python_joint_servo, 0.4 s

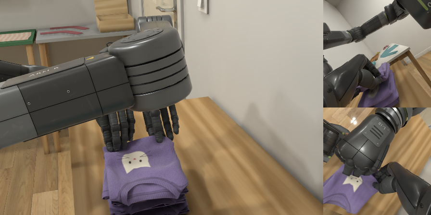R joints 112 17 -97 88 102 -88 -11, 474 -59 109, -10 -61 -78, 13 77 -62, 2, tips 15 41 124, 20 60 125, 3 54 127, -13 51 122, -28 52 110. L joints 66 40 -63 114 120 -44 -51, 373 -40 107, -11 -61 -79, 13 78 -62, 1, tips 13 -32 125, 17 -48 124, 4 -49 126, -12 -47 122, -27 -49 110. Torso joints 181. Base. Camera 179 -789 489, 36 86 -37, 91 -40 -5
right.servo_j([1.960, 0.299, -1.698, 1.537, 1.775, -1.540, -0.185])
right.gripper.move(0.002)
right.move_thumb(0.015, 0.041, 0.124)
right.move_index(0.020, 0.060, 0.125)
right.move_middle(0.003, 0.054, 0.127)
right.move_ring(-0.013, 0.051, 0.122)
right.move_little(-0.028, 0.052, 0.110)
left.servo_j([1.161, 0.693, -1.108, 1.991, 2.087, -0.766, -0.897])
left.gripper.move(0.001)
left.move_thumb(0.013, -0.032, 0.125)
left.move_index(0.017, -0.048, 0.124)
left.move_middle(0.004, -0.049, 0.126)
left.move_ring(-0.012, -0.047, 0.122)
left.move_little(-0.027, -0.049, 0.110)
torso.move(0.181)
base.move(0.000, 0.000, 0.000)

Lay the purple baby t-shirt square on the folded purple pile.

right.servo_j([1.950, 0.266, -1.705, 1.495, 1.772, -1.547, -0.194])
right.gripper.move(0.000)
right.move_thumb(0.017, 0.061, 0.115)
right.move_index(0.020, 0.050, 0.122)
right.move_middle(0.004, 0.045, 0.123)
left.servo_j([1.127, 0.703, -1.082, 1.971, 2.118, -0.787, -0.955])
left.gripper.move(0.000)
left.move_thumb(0.017, -0.058, 0.116)
left.move_index(0.020, -0.035, 0.119)
left.move_middle(0.005, -0.042, 0.122)
left.move_little(-0.027, -0.050, 0.109)
